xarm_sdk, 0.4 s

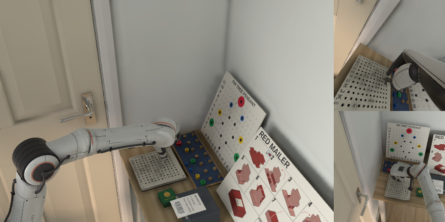R 674 -61 55, 17 -4 -98, 74 67 10, 0, tips 22 51 176, 23 82 178, 9 63 93, -14 60 82, -31 58 75. Base. Camera -246 -789 1169, 63 48 -61, 60 -80 -2
arm.set_servo_cartesian([673.6, -61.3, 55.0, 174.2, 8.3, 131.2])
arm.set_gripper_position(0)
arm.move_thumb(22.2, 51.0, 176.3)
arm.move_index(22.8, 81.7, 177.9)
arm.move_middle(9.4, 62.9, 93.1)
arm.move_ring(-14.0, 59.6, 82.4)
arm.move_little(-31.1, 58.2, 74.9)
base.move(0.0, 0.0, 0.0)

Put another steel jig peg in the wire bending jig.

arm.set_servo_cartesian([726.2, -62.6, 71.1, 174.7, 10.0, 131.3])
arm.set_gripper_position(15)
arm.move_thumb(21.3, 49.4, 176.3)
arm.move_index(22.6, 82.4, 178.0)
arm.move_middle(8.8, 63.2, 100.3)
arm.move_ring(-13.9, 57.3, 91.1)
arm.move_little(-30.9, 57.4, 81.5)
base.move(-0.1, 0.0, 0.0)
